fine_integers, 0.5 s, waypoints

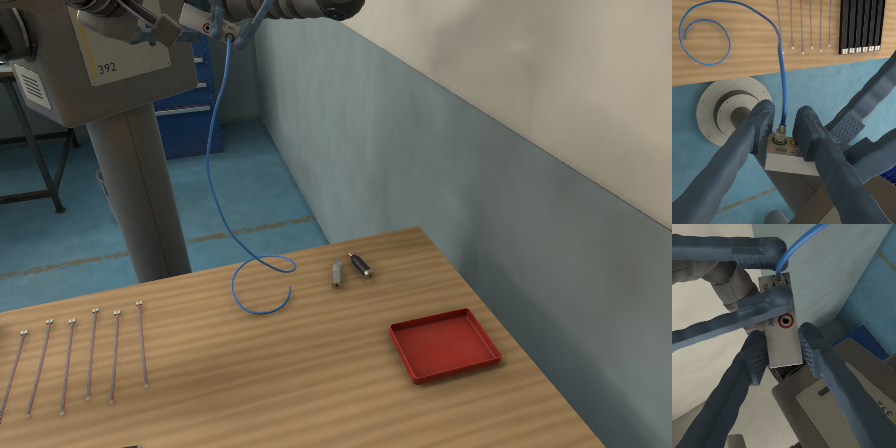R 416 -65 1260, -29 88 -37, -15 -43 -89, 27. L 465 -41 1240, -17 -44 -88, -66 -62 43, 18. Camera 989 -478 1397, -49 65 -59, 79 61 1
41625,-6491,126033,-19748,-398,3920,2690,46489,-4063,124008,24634,-9958,140,1792

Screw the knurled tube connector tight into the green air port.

41687,-6342,126339,-20092,143,4235,20,46499,-4061,124015,25241,-10166,492,1792
